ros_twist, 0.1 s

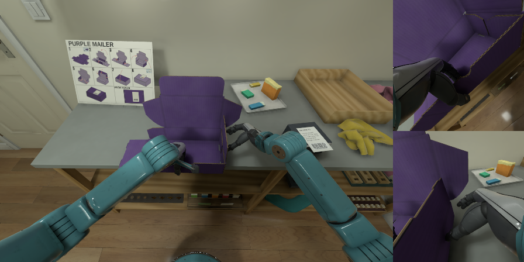R 530 -124 866, 13 70 -70, 96 -27 -8, 79, tips 10 2 126, 21 93 126, 4 97 126. L 447 61 820, -10 1 -100, -99 11 10, 47, tips 15 -16 124, 21 -77 125, 4 -80 124. Base. Head 0 49. Camera 150 -1 1347, 66 0 -75, 0 -100 0

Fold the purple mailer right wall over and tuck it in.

right_twist: {linear: {x: -0.020, y: 0.000, z: 0.015}, angular: {x: -0.31, y: -0.22, z: -0.08}}
right_gripper: {position: 0.077}
right_thumb: {thumb_x: 0.000, thumb_y: 0.000, thumb_z: 0.000}
right_index: {index_x: 0.000, index_y: 0.000, index_z: 0.000}
right_middle: {middle_x: 0.000, middle_y: 0.000, middle_z: 0.000}
left_twist: {linear: {x: 0.000, y: 0.000, z: 0.000}, angular: {x: 0.00, y: 0.00, z: 0.00}}
left_gripper: {position: 0.050}
left_thumb: {thumb_x: 0.000, thumb_y: 0.000, thumb_z: 0.000}
left_index: {index_x: 0.000, index_y: 0.000, index_z: 0.000}
left_middle: {middle_x: 0.000, middle_y: 0.000, middle_z: 0.000}
cmd_vel: {linear: {x: 0.000, y: 0.000}, angular: {z: 0.00}}
head: {pan: 0.00, tilt: 0.00}
